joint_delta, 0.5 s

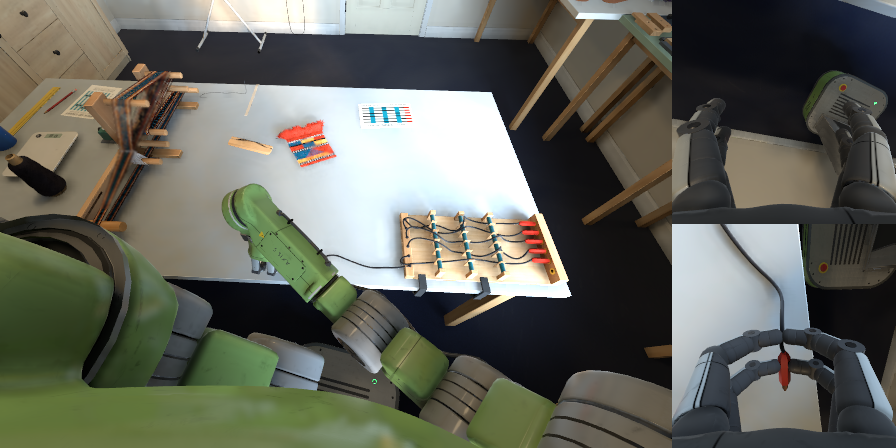R joints -60 16 41 48 132 131 12, 340 246 796, 0 1 -100, -100 0 0, 0, tips 18 -8 132, 18 6 132, -18 12 130, -18 -12 130. L joints 87 -41 73 83 116 153 140, 94 499 820, 0 0 -100, 37 -93 0, 126, tips 18 74 147, 18 -74 147, -18 -74 147, -18 74 147. Torso joints 643. Base. Camera 97 19 1474, 50 12 -86, 23 -97 0

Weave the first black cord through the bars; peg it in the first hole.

R561391536631416617830501t500506496i500492495m500494497r500506497 L500501499500500500500500 B500500500
